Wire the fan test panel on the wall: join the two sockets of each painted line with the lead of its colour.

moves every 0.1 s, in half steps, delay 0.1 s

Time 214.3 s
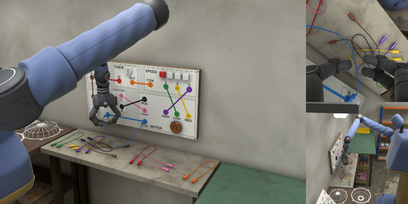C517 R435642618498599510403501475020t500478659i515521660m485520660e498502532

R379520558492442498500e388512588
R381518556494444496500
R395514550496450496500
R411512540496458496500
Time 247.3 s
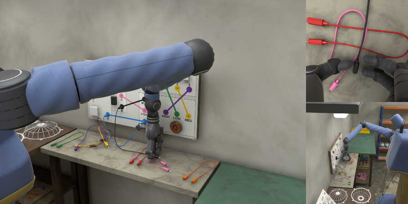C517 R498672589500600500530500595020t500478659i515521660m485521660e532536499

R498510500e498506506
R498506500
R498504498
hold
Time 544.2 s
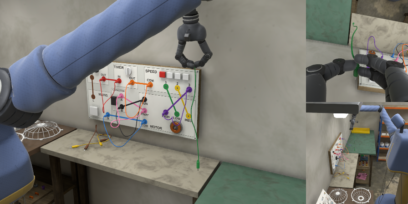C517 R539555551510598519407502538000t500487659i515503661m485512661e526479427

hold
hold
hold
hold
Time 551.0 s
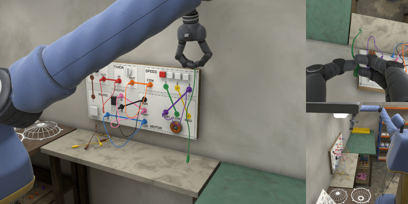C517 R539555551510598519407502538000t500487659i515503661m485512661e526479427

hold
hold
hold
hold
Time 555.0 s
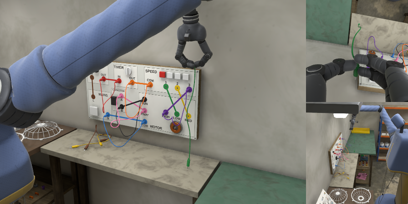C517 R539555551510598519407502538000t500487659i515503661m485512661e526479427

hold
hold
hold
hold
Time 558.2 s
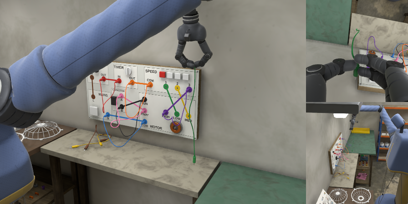C517 R539555551510598519407502538000t500487659i515503661m485512661e526479427

hold
R494512504
R492532512498500500500
R484550520e510516520
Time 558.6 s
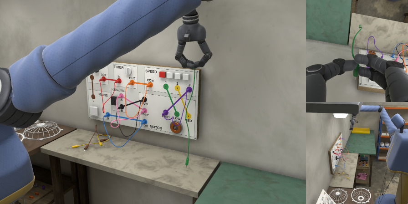C517 R539556551510598519407502538000t500487659i515503661m485512661e526479427

R472560523e512518518
R456564521e514522518
R448560519e514522520
R444560519e514520524
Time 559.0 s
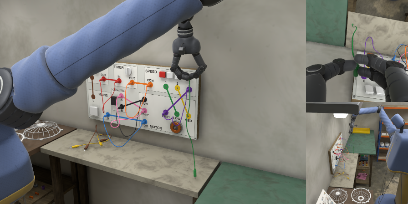C517 R533570556510598517408503538000t500487659i515503661m485512661e528482433

R444560521502500500500e511520528
R446562521502502502500e511520530
R446564521502502502500e511522534
R448562521502504502500e509522536
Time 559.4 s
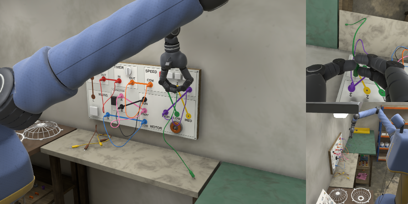C517 R522584560510598517408503539000t500487659i515503661m485512661e530485440

R448564521502504502500e509522540
R452562525502504502500e507522546
R459562533
R479560546
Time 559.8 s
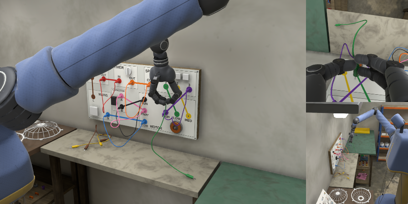C517 R511599566510598517410502543000t500487659i515503661m485512661e531488450

R501554554502500500500
R519552556e503526556
R531550551e505532548
R537544533e520556524
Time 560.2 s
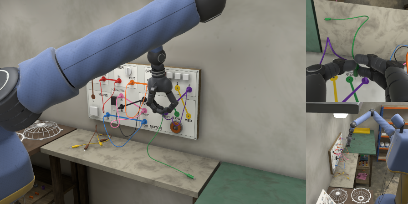C517 R510613577510598517410501543000t500487659i515503661m485512661e531493464

R538536517e532576503
R526520504e524554494
Re508520498
R496494498500500498500
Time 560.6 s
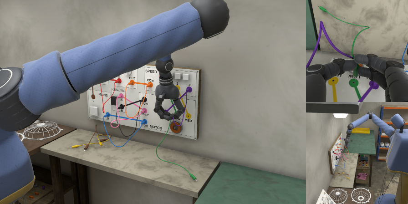C517 R518621582509598518410501543000t500487659i515503661m485512661e535504467

hold
hold
hold
hold
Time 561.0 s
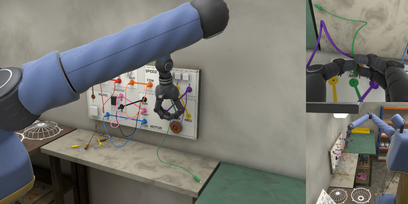C517 R518621582510598518410501543000t500487659i515503661m485512661e535504467

hold
hold
hold
hold
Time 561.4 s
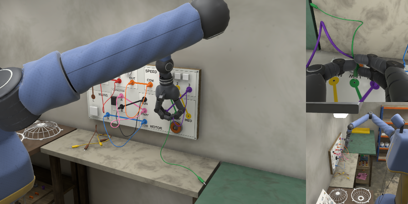C517 R518621582510598518410501543000t500487659i515503661m485512661e535503467

hold
hold
hold
hold
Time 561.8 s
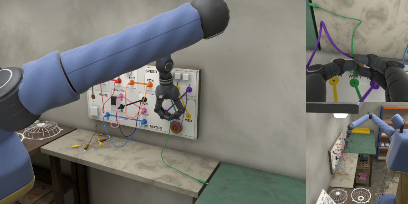C517 R518621582510598518410501544000t500487659i515503661m485512661e535503467

hold
hold
hold
hold
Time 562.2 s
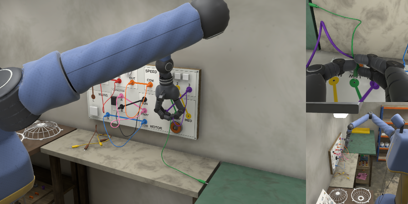C517 R518621582510598518410501544000t500487659i515503661m485512661e535503467

hold
hold
hold
hold
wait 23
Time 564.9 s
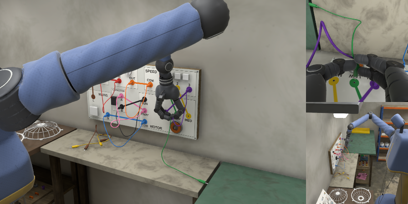C517 R518621582510598518410501544000t500487659i515503661m485512661e535503467

hold
hold
hold
hold
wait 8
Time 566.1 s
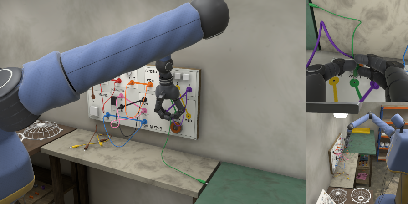C517 R518621582510598518410501544000t500487659i515503661m485512661e535503467

hold
hold
hold
hold
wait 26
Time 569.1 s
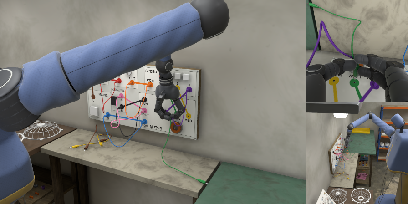C517 R518621582510598518410501544000t500487659i515503661m485512661e535503467

hold
hold
hold
hold
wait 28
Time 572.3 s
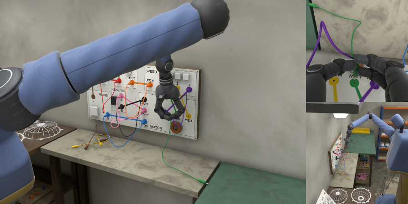C517 R518621582510598518410501544000t500487659i515503661m485512661e535503467

hold
hold
hold
hold
R502498506
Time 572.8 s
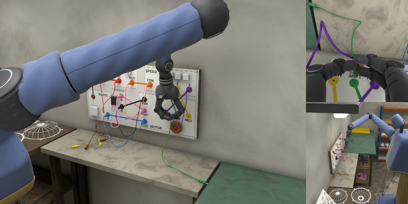C517 R518621582510598518410501543000t500487659i515503661m485512661e535503467

R506500514500498500500
R510504518
R510504520500498500500
R506504516
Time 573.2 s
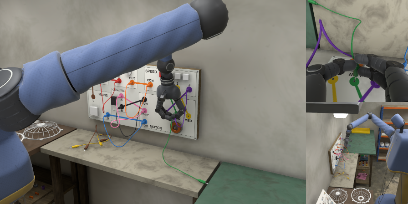C517 R520622585510598518410501543000t500487659i515503661m485512661e535504470

R504504512502498498500
R502504508
R500502506
R500500506500500500500
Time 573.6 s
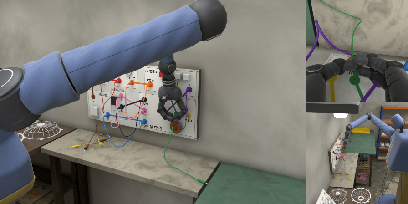C517 R521624588510598518409501542000t500487659i515503661m485512661e534505472

R500500506
R500498504
hold
hold
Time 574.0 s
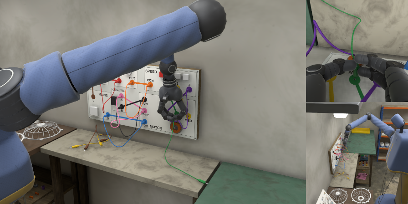C517 R522624590510598518409501542000t500487659i515503661m485512661e534506473

hold
hold
R498496502
R500494504
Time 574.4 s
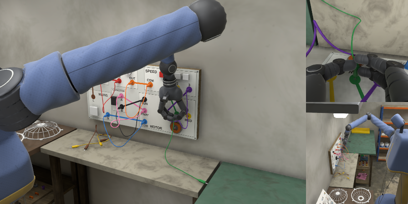C517 R522624590510598518409501542000t500487659i515503661m485512661e534506473

R500494506
R500494508
R502494512
R506494516
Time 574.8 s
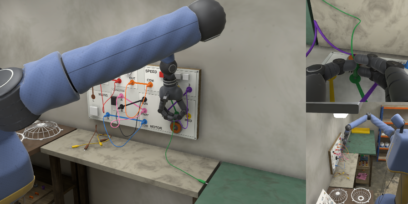C517 R522624590510598518409501542000t500487659i515503661m485512661e534506474

R508494518
R510496522
hold
R506500514
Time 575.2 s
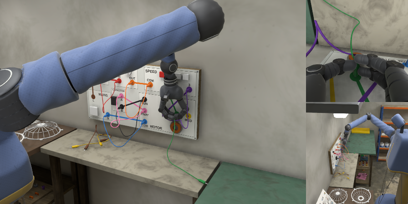C517 R523624592510598518409501542000t500487659i515503661m485512661e534506476

hold
hold
R504500514
hold
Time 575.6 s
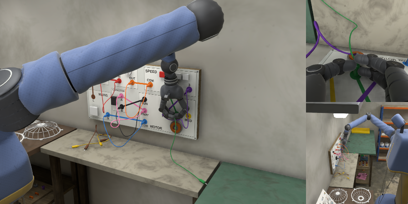C517 R524623592510598518409501542000t500487659i515503660m485513661e534506476

hold
hold
hold
hold
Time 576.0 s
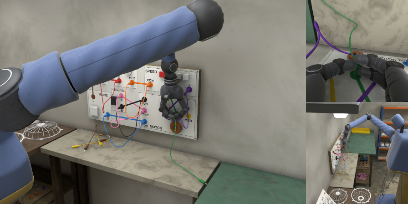C517 R524623592510598518409501542000t500487659i515503660m485513661e534506476

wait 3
R506500516
R508500518
R508500520
R508500522
hold
